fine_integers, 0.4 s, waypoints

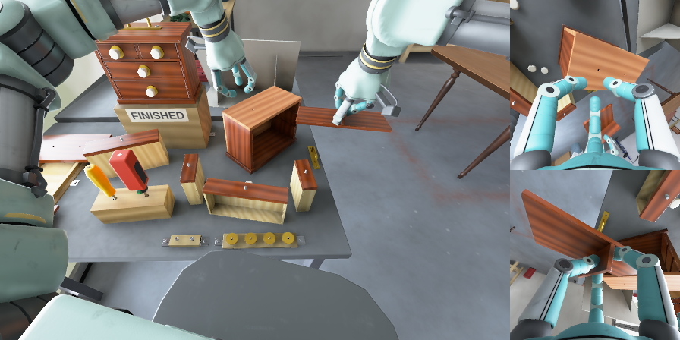R 603 -100 1041, 39 1 -92, -3 100 0, 22, tips 0 -1 143, 23 18 145, -21 17 146. L 624 187 1065, 37 -16 -92, 90 33 30, 30, tips 0 23 147, 20 -11 146, -20 -11 146. Base. Head 13 47. Camera 104 19 1322, 66 16 -73, 23 -97 0
60262,-9960,104114,-372,27448,33,2158,0,-52,14322,2281,1766,14533,-2115,1679,14626,62429,18661,106463,16165,22114,1266,2963,0,2320,14689,1956,-1096,14629,-1980,-1133,14630,0,0,0,2332,8204

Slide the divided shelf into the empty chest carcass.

60633,-7987,100269,-6744,26571,2186,2458,0,1680,13114,2385,265,14288,-2003,-46,14245,71152,13411,102414,21931,15972,3533,2974,0,2309,14687,1986,-1109,14640,-2012,-1142,14641,1,-12,-6,2332,8204
